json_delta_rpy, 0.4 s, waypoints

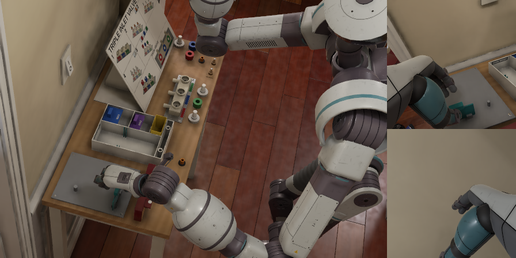R 722 -100 657, 69 72 -9, 72 -69 7, 119, tips 21 -14 152, 30 130 154, 6 130 155. L 690 265 102, 9 -31 -95, -98 11 -13, 38, tips 22 -29 153, 34 -87 155, 9 -87 154. Camera 574 1358 1775, -5 -63 -78, -99 -8 12

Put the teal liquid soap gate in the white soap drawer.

{"right": {"position": {"x": -0.2, "y": 0.2, "z": 0.1}, "thumb": {"thumb_x": -0.1, "thumb_y": 0.0, "thumb_z": 0.0}}, "left": {"position": {"x": -0.1, "y": -0.5, "z": -3.6}, "rotation": {"roll": 0.1, "pitch": -0.4, "yaw": -0.2}, "grip": 0.28, "thumb": {"thumb_x": -1.0, "thumb_y": -3.5, "thumb_z": 0.0}, "index": {"index_x": 0.0, "index_y": 3.5, "index_z": 0.0}, "middle": {"middle_x": 0.0, "middle_y": 3.0, "middle_z": 0.0}}}
